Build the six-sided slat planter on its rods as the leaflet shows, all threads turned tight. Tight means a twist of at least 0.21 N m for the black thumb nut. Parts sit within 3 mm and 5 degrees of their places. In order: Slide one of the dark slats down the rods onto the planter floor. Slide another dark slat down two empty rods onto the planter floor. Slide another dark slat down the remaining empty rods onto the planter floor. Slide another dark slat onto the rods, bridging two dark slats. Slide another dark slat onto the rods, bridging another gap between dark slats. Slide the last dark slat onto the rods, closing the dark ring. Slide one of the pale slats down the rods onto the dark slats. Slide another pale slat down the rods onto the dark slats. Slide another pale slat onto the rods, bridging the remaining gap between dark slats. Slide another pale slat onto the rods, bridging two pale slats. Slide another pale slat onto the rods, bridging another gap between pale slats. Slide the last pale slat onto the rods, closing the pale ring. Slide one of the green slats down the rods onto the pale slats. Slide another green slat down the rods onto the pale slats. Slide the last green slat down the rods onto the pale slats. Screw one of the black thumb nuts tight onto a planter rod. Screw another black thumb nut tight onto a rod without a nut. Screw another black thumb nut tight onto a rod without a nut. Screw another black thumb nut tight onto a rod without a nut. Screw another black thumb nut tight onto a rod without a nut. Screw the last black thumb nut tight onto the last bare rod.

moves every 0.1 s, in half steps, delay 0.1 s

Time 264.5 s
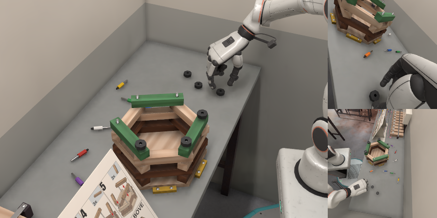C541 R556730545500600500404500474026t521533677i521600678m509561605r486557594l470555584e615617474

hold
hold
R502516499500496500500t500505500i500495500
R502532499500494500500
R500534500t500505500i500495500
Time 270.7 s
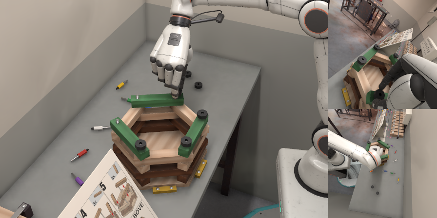C541 R513697494499600496467496406017t521539677i522590678m509564589r485561579l469559572e599619467

R515500454t502501499i500505500
R497498450
R474498458t500505499i500502500
R458498477t498506498r501500500l499500500
R453500506t495505499
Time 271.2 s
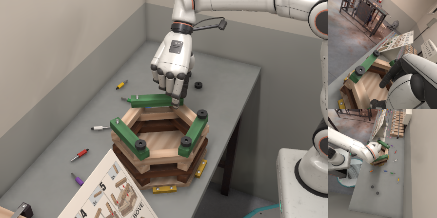C541 R512698483499600495467495406021t527537677i522595678m509564589r485561579l469559572e602617462

R460502530t494502499
R480502545t493497501
R506502551t494492502r499500500l501500500
R530502542t497487503
R548504525t502483504
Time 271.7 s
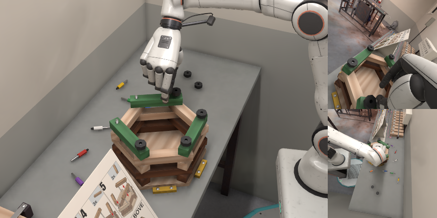C541 R506697491499600494467494406007t516551673i522595678m509564589r486561579l468559572e595620468

R552504502t508481504
R546506479t512487503
R524502461t512497501
R504500454t506502500
R481498460t502507500
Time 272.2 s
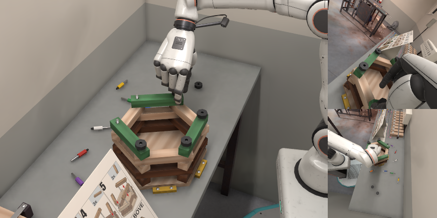C541 R515698488498600494467494406029t524529677i522595678m509564589r486561579l468559572e602617464

R463498473t498508499m500499503r500499502l501500502
R455500499t496508499
R455500523t493506499r500499502l501499502
R475502543t491499500
R498502554t492494501
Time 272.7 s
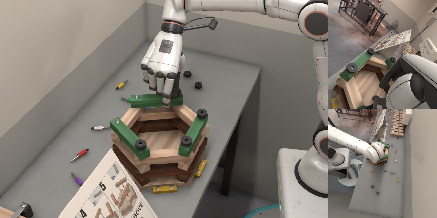C541 R506697486499600494467494406012t525546675i522595678m509563592r486559582l469558574e597619465

R525502546t495490502
R543502531t500486503
R551504507t505486503
R548504487t511490502
R532500465t512498501
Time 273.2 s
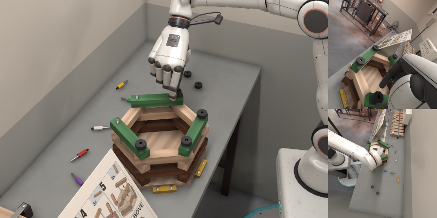C541 R513698493498600494467494406026t515532677i522595678m509563592r486559582l469558575e598619467

R513498455t509503500
R489498457t505505500
R467498469t502506499
R457500492t499506499
R454500515t495506499
